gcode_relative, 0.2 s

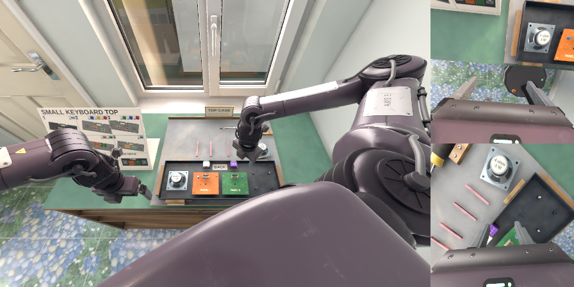R 357 -327 107, 4 -12 -99, -97 -26 0, 55. L 404 123 174, 0 0 -100, -50 -86 0, 110. Base. Head -30 55. Camera 118 -38 728, 49 -29 -82, -50 -87 0

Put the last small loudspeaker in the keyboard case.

T1 G91 G1 X9.6 Y-43.6 Z-2.3 A1.8 B0.6 C0.0 S54.5
